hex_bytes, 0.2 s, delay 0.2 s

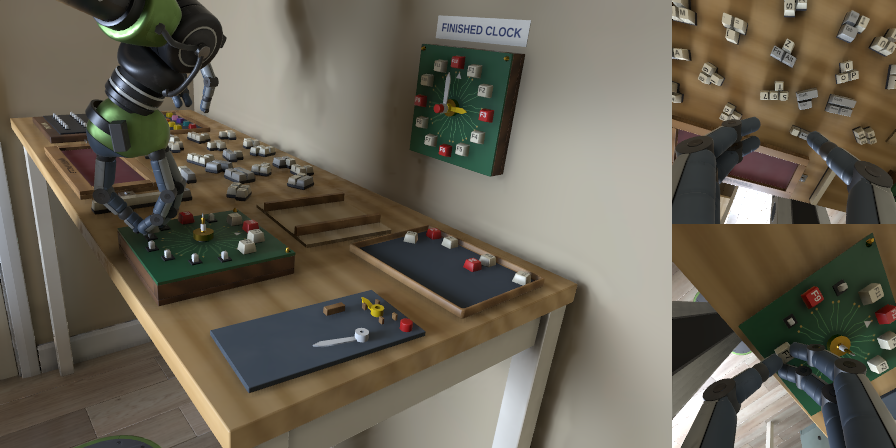R -221 252 610, 9 100 4, 99 -9 11, 0, tips 0 -10 144, 12 14 146, -12 0 143. L -268 174 1045, 1 100 0, 77 -1 -64, 50, tips 0 34 145, 12 -34 146, -12 -33 147. Base. Camera 1129, 2 37 93, 100 -6 0

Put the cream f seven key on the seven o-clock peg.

8007FD83F800800800FFF8008008008008008008008008008008008008008008009A2800800800800800800800800800800800800
